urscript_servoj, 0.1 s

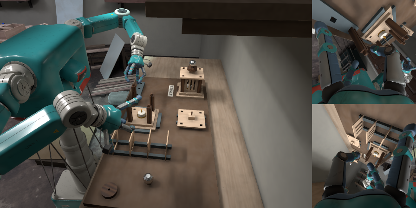R joints 7 82 10 124 102 -63 -103, 407 -336 227, 46 54 -70, -76 65 0, 28, tips 0 -21 123, 94 0 110, 0 20 123, -94 0 110. L joints 76 65 -77 120 115 -45 -131, 371 96 143, -10 -67 -74, 99 -14 0, 44, tips 0 29 123, 92 0 112, 0 -28 123, -96 0 109. Torso joints 487. Camera 519 -827 671, -3 81 -59, 100 3 -1
servoj([0.1263, 1.4341, 0.1691, 2.1709, 1.7888, -1.1037, -1.8045]) # right
rq_move(199) # right
set_thumb([0.000, -0.021, 0.123]) # right
set_index([0.094, 0.000, 0.110]) # right
set_middle([0.000, 0.020, 0.123]) # right
set_ring([-0.094, 0.000, 0.110]) # right
servoj([1.3232, 1.1337, -1.3428, 2.0867, 2.0001, -0.7789, -2.2794]) # left
rq_move(167) # left
set_thumb([0.000, 0.029, 0.123]) # left
set_index([0.092, 0.000, 0.112]) # left
set_middle([0.000, -0.028, 0.123]) # left
set_ring([-0.096, 0.000, 0.109]) # left
set_torso([0.487])

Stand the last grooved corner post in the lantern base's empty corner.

rq_move(198) # right
set_thumb([0.000, -0.022, 0.123]) # right
set_index([0.096, 0.000, 0.108]) # right
set_middle([0.000, 0.021, 0.123]) # right
set_ring([-0.096, 0.000, 0.108]) # right
servoj([1.3183, 1.1146, -1.3595, 2.0880, 1.9620, -0.7530, -2.2455]) # left
rq_move(181) # left
set_thumb([0.000, 0.025, 0.123]) # left
set_index([0.096, 0.000, 0.108]) # left
set_middle([0.000, -0.024, 0.123]) # left
